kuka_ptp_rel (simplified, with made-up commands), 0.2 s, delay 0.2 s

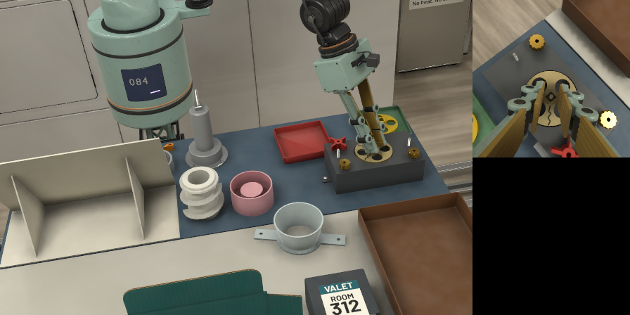R joints -41 44 112 0 0 0, 675 561 99, 31 27 -91, 66 -75 0, 23. Torso joints 156. Camera 1817 169 1037, -78 4 -63, 13 99 -10

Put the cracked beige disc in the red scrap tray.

PTP_REL {A1 0.11, A2 -2.42, A3 3.41, A4 0.75, A5 -0.98, A6 -0.85}
GRIP(13.7)
